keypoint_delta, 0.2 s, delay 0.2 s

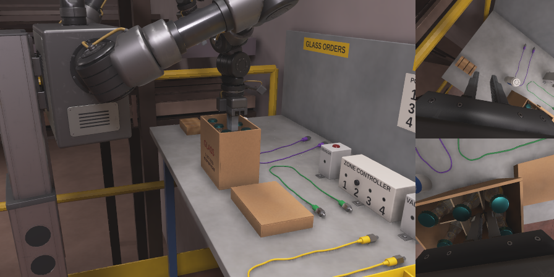R 71 359 1060, 0 100 0, 30 0 -95, 13. L -28 123 1448, 32 91 28, 66 0 -76, 26. Base. Camera 504, 0 33 94, 100 0 0

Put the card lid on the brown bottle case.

R515441514504499489497499514 L499500499
